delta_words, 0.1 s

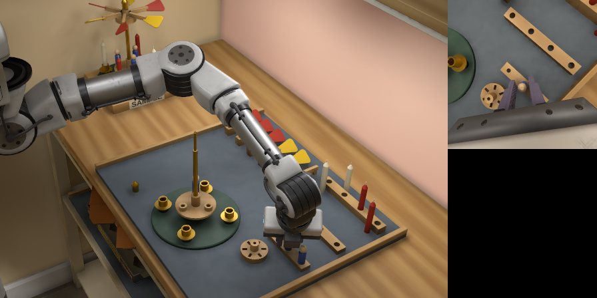R 155 930 916, 3 91 40, 100 -1 -6, 26. Base. Camera 973, 1 60 80, 100 -2 0

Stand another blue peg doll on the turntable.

R right 0 tipaway 0 close 26 B500500500
